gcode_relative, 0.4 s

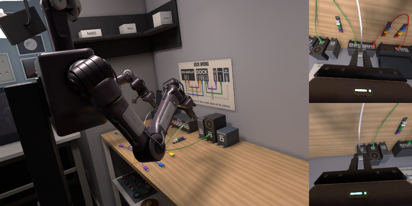R 578 -43 221, 50 -2 -86, 4 100 0, 15. L 589 335 221, 52 -2 -85, 3 100 0, 15. Base. Camera -85 -836 554, 48 85 -22, 84 -52 -15

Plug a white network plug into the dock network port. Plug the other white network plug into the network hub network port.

T1 G91 G1 X0.2 Y0.0 Z-33.1 A0.0 B0.0 C0.0 S0.0
T2 G91 G1 X0.0 Y-0.3 Z-33.9 A0.0 B0.0 C0.0 S0.0
